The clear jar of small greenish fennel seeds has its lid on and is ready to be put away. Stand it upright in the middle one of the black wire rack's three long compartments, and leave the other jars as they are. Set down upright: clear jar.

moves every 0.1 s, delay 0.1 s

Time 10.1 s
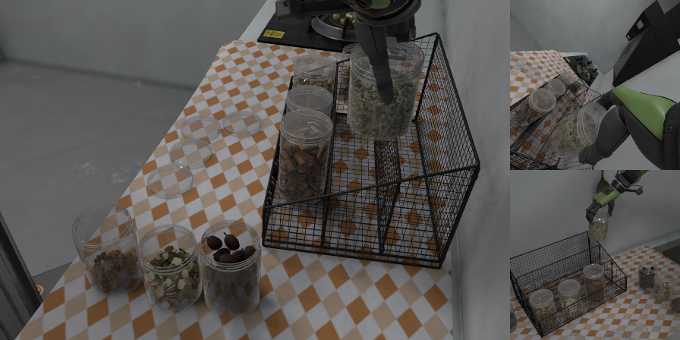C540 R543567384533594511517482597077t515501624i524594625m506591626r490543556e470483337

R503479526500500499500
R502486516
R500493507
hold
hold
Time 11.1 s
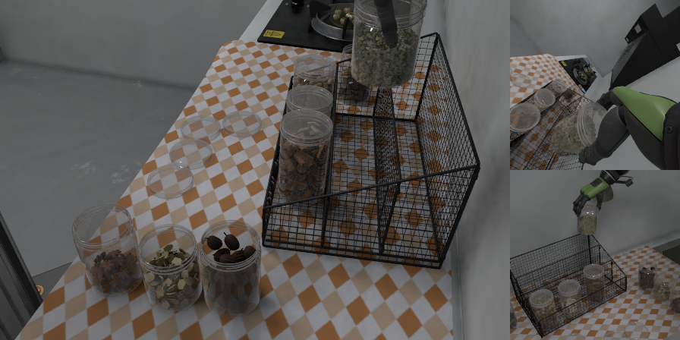C540 R544558396533594511517482597077t515501624i524594625m506591626r490543556e473475341

hold
hold
hold
hold
hold
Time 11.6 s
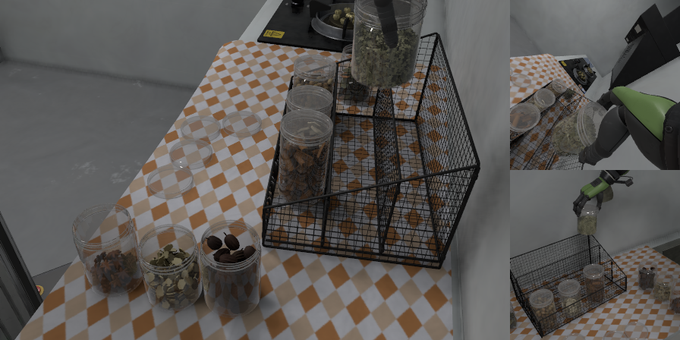C540 R544558395533594511517482597077t515501624i524594625m506591626r490543556e473475341

hold
hold
hold
hold
hold
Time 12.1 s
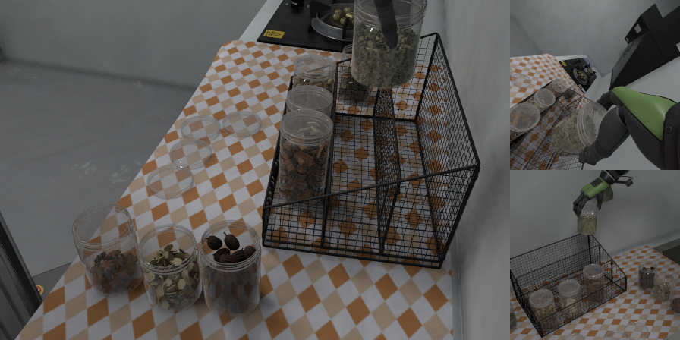C540 R544558395533594511517482597077t515501624i524594625m506591626r490543556e473475341

Rt500522500
hold
hold
hold
hold
